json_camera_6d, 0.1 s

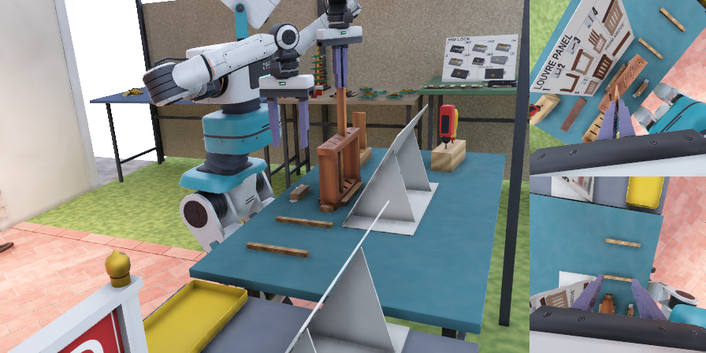R 65 -88 1266, 8 95 32, -89 -7 45, 66. L 233 -283 1525, 8 95 31, -95 16 -28, 6. Base. Camera 577, -8 -95 -31
{"right": {"position": [0.065, -0.088, 1.266], "rotation": [-0.444, 0.318, -0.837, -0.892, -0.075, 0.445], "gripper": 0.066}, "left": {"position": [0.233, -0.283, 1.525], "rotation": [0.315, 0.268, -0.910, -0.946, 0.165, -0.279], "gripper": 0.006}, "base": [0.000, 0.000, 0.000]}

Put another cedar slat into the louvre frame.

{"right": {"position": [0.065, -0.088, 1.266], "rotation": [-0.444, 0.318, -0.838, -0.892, -0.075, 0.445], "gripper": 0.066}, "left": {"position": [0.235, -0.244, 1.538], "rotation": [0.315, 0.269, -0.910, -0.946, 0.165, -0.278], "gripper": 0.000}, "base": [0.000, 0.000, 0.000]}
